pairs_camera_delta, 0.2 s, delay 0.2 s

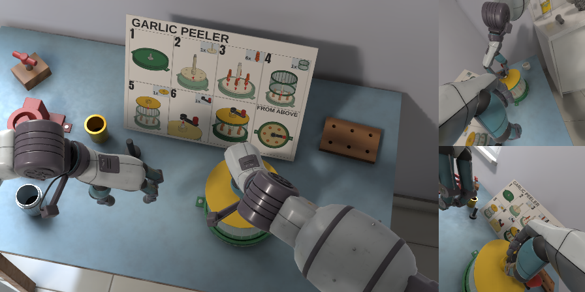R 48 76 1305, 5 37 93, -21 -90 38, 18, tips 22 36 153, 31 73 154, 5 76 155. L -182 101 1259, 1 42 91, -99 16 -7, 54, tips 22 -21 153, 30 -95 155, 5 -95 154. Camera 1387, 0 -42 -91

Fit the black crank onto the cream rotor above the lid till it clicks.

R: position x=+1 y=-19 z=-38 grip=+8 thumb thumb_x=+0 thumb_y=-5 thumb_z=+0 index index_x=+0 index_y=+6 index_z=+0 middle middle_x=+0 middle_y=+6 middle_z=+0 | L: position x=+0 y=+0 z=+0 thumb thumb_x=+0 thumb_y=+0 thumb_z=+0 index index_x=+0 index_y=+0 index_z=+0 middle middle_x=+0 middle_y=+1 middle_z=+0
